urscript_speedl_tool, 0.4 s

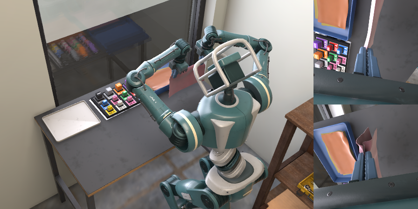R 282 1285 1646, -11 98 15, 59 18 -79, 2. L 130 1284 1529, -12 98 15, 59 19 -78, 2. Base. Camera 1493, 2 70 71, 100 -3 0

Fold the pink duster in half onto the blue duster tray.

speedl(in_tool([0.000, -0.110, 0.001, 0.25, 0.01, 0.01]), a=5) # right
rq_move(255) # right
speedl(in_tool([0.000, -0.109, 0.000, 0.25, -0.01, 0.02]), a=5) # left
rq_move(255) # left
set_base([0.000, 0.000, 0.000])
